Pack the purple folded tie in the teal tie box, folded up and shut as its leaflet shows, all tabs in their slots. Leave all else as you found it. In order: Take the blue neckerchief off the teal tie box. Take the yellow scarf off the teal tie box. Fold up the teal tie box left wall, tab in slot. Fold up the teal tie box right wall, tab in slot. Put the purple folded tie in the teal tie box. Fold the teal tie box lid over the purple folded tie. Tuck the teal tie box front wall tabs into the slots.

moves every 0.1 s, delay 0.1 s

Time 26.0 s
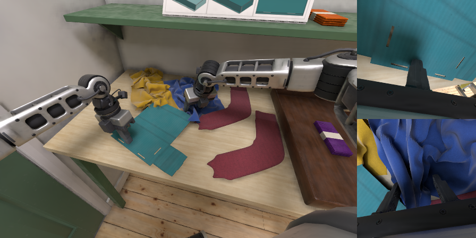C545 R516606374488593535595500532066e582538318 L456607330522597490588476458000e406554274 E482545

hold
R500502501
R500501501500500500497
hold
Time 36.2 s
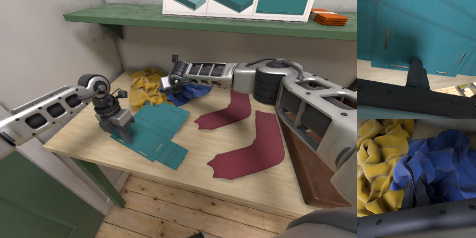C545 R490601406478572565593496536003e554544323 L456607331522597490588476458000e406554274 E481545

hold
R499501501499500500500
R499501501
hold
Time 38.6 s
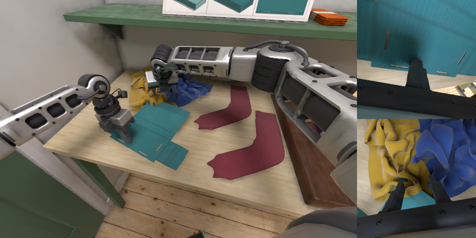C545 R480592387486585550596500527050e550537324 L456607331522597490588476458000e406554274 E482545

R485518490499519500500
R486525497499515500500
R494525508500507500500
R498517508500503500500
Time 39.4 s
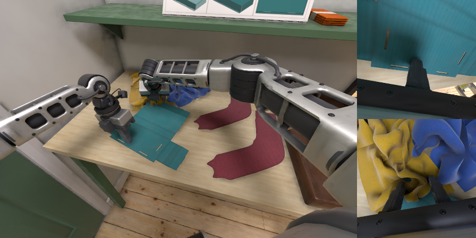C545 R475603387496586551600501506050e539542323 L456607331522597490588476458000e406554274 E481545

R500501501500500500490
R499501501500500500490
R499501500500500500490
R499502500499500500490
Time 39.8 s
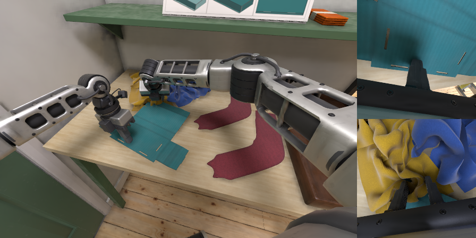C545 R475603387496586551600501506030e539542323 L456607331522597490588476458000e406554274 E482545

R500502501499500500490
R500502501500500500490
R500501501500500500490
R500501501500500500492
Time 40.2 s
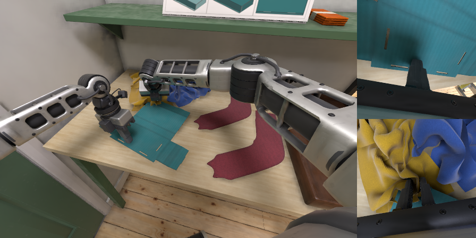C545 R475603387495586551600501507012e539542323 L456607331522597490588476458000e406554274 E481545

R501501501500500499494
hold
R502502502
hold
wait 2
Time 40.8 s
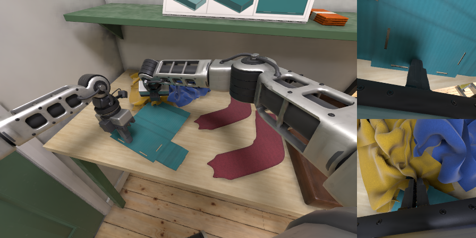C545 R475603386495586551600501507004e539542323 L456607331522597491588476458000e406554274 E482545

hold
hold
hold
hold
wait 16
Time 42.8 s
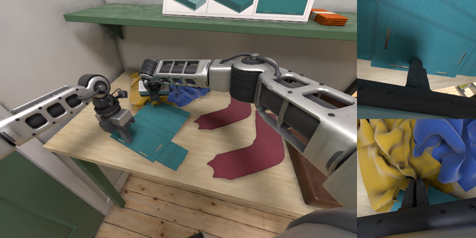C545 R475603386496586551600501507003e539542323 L456607331522597491588476458000e406554274 E482545

hold
hold
hold
hold
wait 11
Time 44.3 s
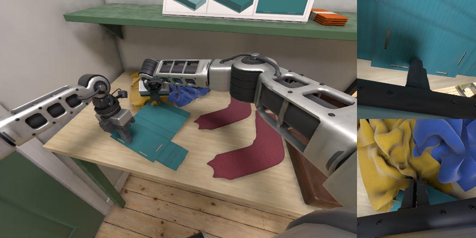C545 R475602386496586551600501507004e539542323 L456607331522597491588476458000e406554274 E482545

R501502503
R502500507501499500500
R503498513503498500500
R505496520505498500500
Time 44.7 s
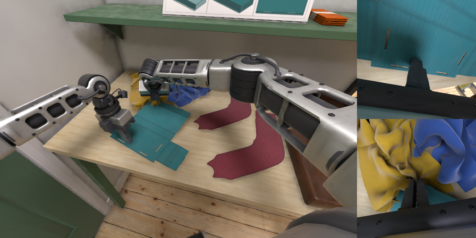C545 R475602387495586551600501508004e539542323 L456607331522597491588476458000e406554274 E481545

R506494524506497500500
R506493527507495500500
R506493529508494501500
R506493530510494501500 L499510497
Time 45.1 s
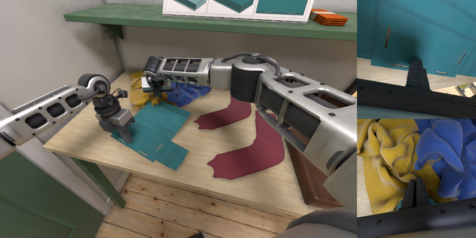C545 R476600396490581557599501515003e539542323 L456607331522597491587476458000e406554274 E481545

R503494526510494500500
R502496517506496500495
R499499505502498500500
hold
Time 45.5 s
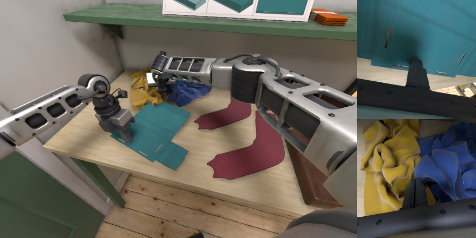C545 R478598404486575564598500522000e539542323 L456607331522597491588476458000e406554274 E481545

hold
R499501501
hold
hold
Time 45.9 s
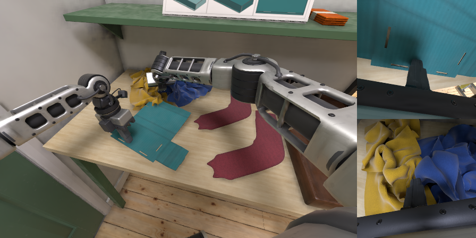C545 R477597404485575565598500522000e539542323 L456607331522597491588476458000e406554274 E481545

L500501501500500500500
hold
L500501500
hold
hold
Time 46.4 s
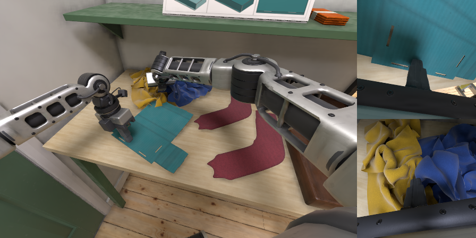C545 R477598404486575565598500522000e539542323 L456607331522597491588476458000e406554274 E482545

hold
hold
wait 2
R503489490499499499540 L500494500500500500540
R508480477497497497500 L500487501501500500540
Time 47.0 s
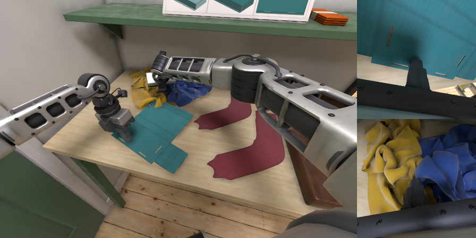C545 R478597403486575564598500522000e539542323 L456607331522597491588476458000e406554274 E481545

R516485465491491491500 L500484511506497501538
R522499455483484485500 L500485522512493502500
R525507450479480483500 L500489533518490503500
R526509448478478483500 L500492540523488503500
